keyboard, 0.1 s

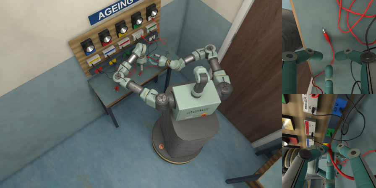R 35 1338 1017, -87 15 47, -2 94 -34, 7, tips 0 -10 147, 13 6 148, -6 8 146. L -41 1411 980, 1 100 0, -88 1 47, 29, tips 0 22 133, 20 -11 133, -19 -11 133. Base. Camera 2298, -3 89 45, 100 3 0

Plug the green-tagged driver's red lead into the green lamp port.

R> d7 r1 w3 e1 x7 thumb 0 -2 1 index 1 0 1 middle -2 1 2 L> a1 f9 s2 q9
